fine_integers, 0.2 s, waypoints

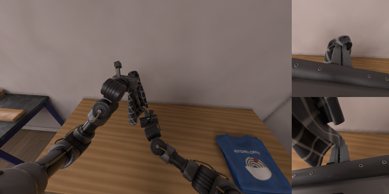R 650 71 1037, 90 27 -33, 32 -94 10, 2. L 654 148 1329, 96 -12 -27, -13 -99 -1, 2. Base. Head 7 41. Camera 134 11 1649, 75 9 -66, 12 -99 0
65046,7090,103745,-24246,-4945,-17555,196,65414,14816,132855,24435,-1714,18598,179,0,0,0,1216,7214

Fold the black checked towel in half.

64882,3719,105447,-24412,-6511,-17646,0,65293,15970,132259,24784,-1455,18491,11,-22,0,-4,1218,7215
